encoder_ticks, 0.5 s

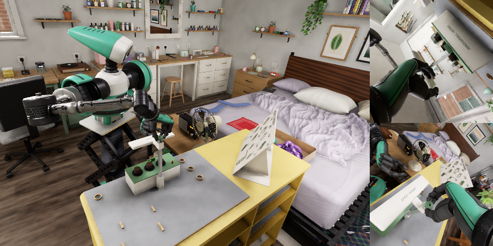R joints 122 61 -105 98 129 -69 -45, 477 -187 1101, 0 0 -100, 20 98 0, 17, tips 15 29 124, 24 61 125, 6 62 125, -10 42 56, -22 42 51. L joints -6 29 -50 141 -35 -29 -49, 362 -37 996, 100 -4 0, 4 100 0, 30, tips 15 -24 124, 23 -70 125, 6 -70 126, -10 -40 66, -21 -39 60. Torso joints 267. Base. Camera 901 -813 1583, -39 78 -48, 88 47 6
3437,2744,851,3167,3519,1264,1531,17,15,29,124,24,61,125,6,62,125,-10,42,56,-22,42,51,1982,2381,1478,3658,1650,1721,1488,30,15,-24,124,23,-70,125,6,-70,126,-10,-40,66,-21,-39,60,267,0,0,2048

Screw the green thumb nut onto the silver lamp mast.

3428,2747,849,3173,3514,1274,1528,2,16,46,119,23,54,123,6,53,121,-11,43,56,-21,42,51,1982,2381,1478,3658,1650,1721,1488,30,15,-24,124,23,-70,125,6,-70,126,-10,-40,65,-21,-39,59,267,0,0,2048
